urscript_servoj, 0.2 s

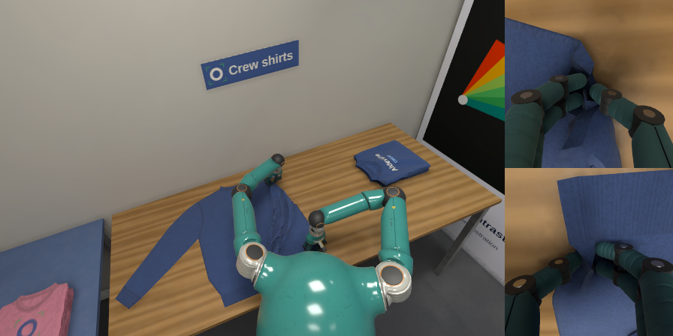R joints 124 37 -86 126 93 -77 -9, 316 18 17, 0 1 -100, -55 84 1, 13, tips 0 -16 145, 12 15 146, -12 14 146. L joints 111 51 -81 56 -102 79 -33, 722 289 21, 24 23 -95, 45 -89 -10, 4, tips 0 10 146, 12 -11 147, -12 -13 146. Torso joints 363. Base. Camera -392 12 1185, 70 24 -67, 23 -97 -11
servoj([2.1718, 0.6522, -1.5065, 2.1944, 1.6170, -1.3362, -0.1487]) # right
rq_move(228) # right
set_thumb([0.000, -0.016, 0.145]) # right
set_index([0.012, 0.015, 0.146]) # right
set_middle([-0.012, 0.014, 0.146]) # right
servoj([1.9429, 0.8957, -1.4170, 0.9702, -1.7845, 1.3777, -0.5725]) # left
rq_move(246) # left
set_thumb([0.000, 0.010, 0.146]) # left
set_index([0.012, -0.011, 0.147]) # left
set_middle([-0.012, -0.013, 0.146]) # left
set_torso([0.363])
set_base([0.000, 0.000, 0.0000])

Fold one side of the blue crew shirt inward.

servoj([2.1723, 0.6419, -1.5096, 2.1904, 1.6145, -1.3386, -0.1431]) # right
rq_move(242) # right
set_thumb([0.000, -0.012, 0.145]) # right
set_index([0.012, 0.012, 0.146]) # right
set_middle([-0.012, 0.010, 0.146]) # right
servoj([1.9373, 0.9027, -1.4166, 0.9785, -1.7838, 1.3723, -0.5699]) # left
rq_move(254) # left
set_thumb([0.000, 0.004, 0.145]) # left
set_index([0.012, -0.005, 0.146]) # left
set_middle([-0.012, -0.015, 0.146]) # left
set_base([0.000, 0.000, 0.0001])
